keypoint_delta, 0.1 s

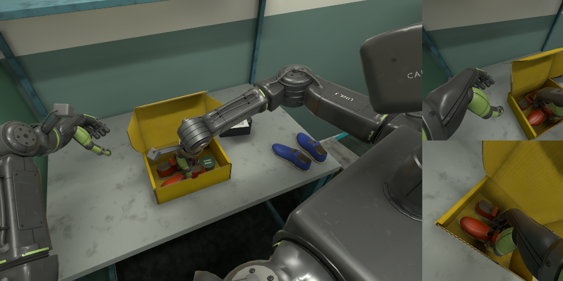R -75 614 468, 11 98 -18, -44 21 87, 30, tips 15 25 124, 21 70 125, 4 69 125, -13 65 121, -28 67 109. L -273 456 452, 50 83 25, 33 8 -94, 60, tips 15 -9 124, 21 -84 125, 4 -85 125, -13 -85 121, -27 -86 109. Base. Camera 657, 0 71 71, 100 -1 0

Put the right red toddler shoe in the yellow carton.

R500500500494503513508497487t500515496i500491498m500495498r500499500l500501500 L500500500499500504502500496t500500500i500501500r500500500l500500500 B500500500
